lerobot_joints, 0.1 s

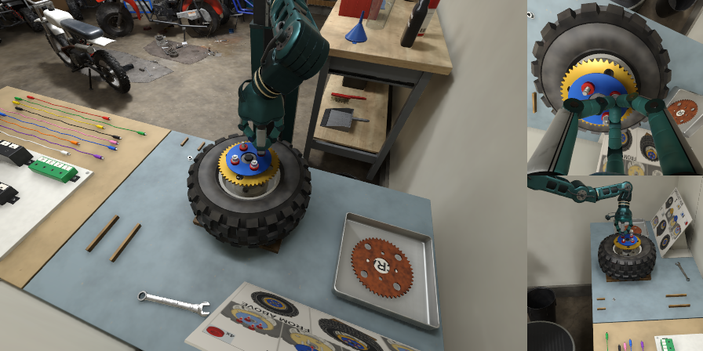R joints -16 53 36 -35 -110 -62, 592 84 222, 0 0 -100, 30 95 0, 3, tips 0 -9 148, 10 6 150, -8 5 149. Torso joints 835. Base. Camera 998 176 615, -62 -13 -77, -22 98 1
{"j1.pos": -15.9, "j2.pos": 53.3, "j3.pos": 35.5, "j4.pos": -34.7, "j5.pos": -109.7, "j6.pos": -62.2, "grip.pos": 2, "thumb_x.pos": 0.0, "thumb_y.pos": -8.8, "thumb_z.pos": 148.4, "index_x.pos": 9.6, "index_y.pos": 5.5, "index_z.pos": 150.0, "middle_x.pos": -8.0, "middle_y.pos": 4.6, "middle_z.pos": 149.3, "t1.pos": 834.6, "forward.pos": 0.0, "left.pos": 0.0, "turn_left.pos": 0.0}

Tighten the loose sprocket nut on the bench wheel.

{"j1.pos": -16.9, "j2.pos": 45.4, "j3.pos": 51.1, "j4.pos": -39.7, "j5.pos": -104.1, "j6.pos": -83.4, "grip.pos": 19, "thumb_x.pos": 0.0, "thumb_y.pos": -23.7, "thumb_z.pos": 153.3, "index_x.pos": 19.6, "index_y.pos": 11.3, "index_z.pos": 152.7, "middle_x.pos": -19.7, "middle_y.pos": 11.5, "middle_z.pos": 152.6, "t1.pos": 834.5, "forward.pos": -0.1, "left.pos": 0.0, "turn_left.pos": 0.0}
